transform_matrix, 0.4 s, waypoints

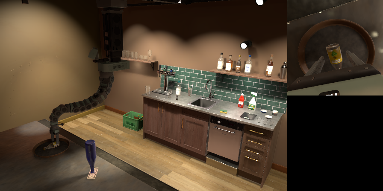R 750 -14 64, 8 1 -100, -11 99 0, 85. Base. Camera 1388 2068 1213, -63 -71 -32, -75 66 0
matrix: -0.991 -0.106 0.080 0.750 -0.105 0.994 0.012 -0.014 -0.080 0.003 -0.997 0.064; gripper: 0.085
base: 0.000 0.000 0.000

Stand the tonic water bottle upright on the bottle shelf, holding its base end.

matrix: -0.991 -0.105 0.087 0.753 -0.104 0.995 0.009 -0.015 -0.087 0.000 -0.996 0.026; gripper: 0.078
